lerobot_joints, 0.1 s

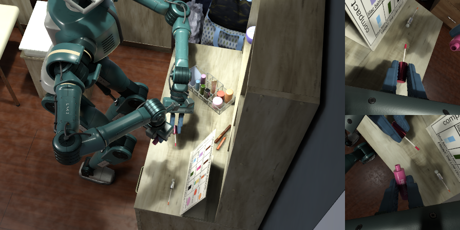R joints 119 76 -122 124 -85 80 -20, 363 -314 157, 3 7 -100, 91 -42 0, 16. L joints 69 -3 -85 79 -106 50 8, 412 -239 98, 3 -67 -74, -95 -26 20, 16. Torso joints 338. Base. Camera 556 -1139 1722, -9 51 -86, 98 18 1
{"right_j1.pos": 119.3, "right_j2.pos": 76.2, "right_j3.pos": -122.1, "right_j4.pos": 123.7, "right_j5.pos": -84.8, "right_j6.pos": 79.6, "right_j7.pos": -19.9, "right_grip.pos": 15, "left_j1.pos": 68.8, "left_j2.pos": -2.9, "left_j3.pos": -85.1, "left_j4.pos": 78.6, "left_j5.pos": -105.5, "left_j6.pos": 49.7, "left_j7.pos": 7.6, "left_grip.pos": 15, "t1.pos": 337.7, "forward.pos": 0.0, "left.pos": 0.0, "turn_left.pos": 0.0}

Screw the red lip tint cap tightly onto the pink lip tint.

{"right_j1.pos": 114.6, "right_j2.pos": 76.1, "right_j3.pos": -119.7, "right_j4.pos": 122.2, "right_j5.pos": -80.3, "right_j6.pos": 66.3, "right_j7.pos": -30.9, "right_grip.pos": 0, "left_j1.pos": 75.6, "left_j2.pos": 1.9, "left_j3.pos": -83.0, "left_j4.pos": 86.7, "left_j5.pos": -102.8, "left_j6.pos": 62.9, "left_j7.pos": 25.9, "left_grip.pos": 0, "t1.pos": 337.7, "forward.pos": 0.0, "left.pos": 0.1, "turn_left.pos": 0.0}
